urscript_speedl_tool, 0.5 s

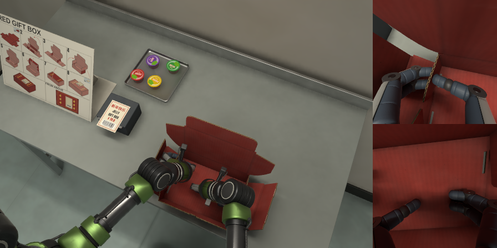R 61 1143 302, 4 99 11, 92 1 -40, 48, tips 0 -33 129, 12 32 131, -12 32 130. L -54 1099 423, -5 80 60, 94 24 -23, 0, tips 0 4 127, 12 -10 131, -12 -15 128. Base. Camera 1147, -2 89 45, 100 2 0

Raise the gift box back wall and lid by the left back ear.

speedl(in_tool([0.000, 0.000, 0.000, 0.00, 0.00, 0.00]), a=5) # right
rq_move(123) # right
set_thumb([0.000, 0.000, 0.000]) # right
set_index([0.000, 0.000, 0.000]) # right
set_middle([0.000, 0.001, 0.002]) # right
speedl(in_tool([-0.013, 0.002, 0.002, 0.00, 0.00, 0.00]), a=5) # left
rq_move(255) # left
set_thumb([0.000, 0.002, 0.002]) # left
set_index([0.000, 0.000, 0.000]) # left
set_middle([0.000, 0.002, -0.001]) # left
set_base([0.000, 0.000, 0.000])
